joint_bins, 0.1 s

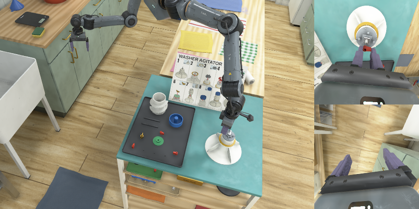R joints 15 -5 -1 87 18 -98 87, 529 -203 73, 8 13 -99, 97 -23 4, 94. L joints 64 117 -113 68 -49 27 -1, -16 813 167, 0 0 -100, 77 64 0, 24. Torso joints 570. Base. Camera 638 1391 1238, -28 -60 -75, -93 37 4

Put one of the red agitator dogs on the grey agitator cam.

128 128 128 128 128 128 128 255 129 127 126 127 129 128 128 43 128 128 128 128
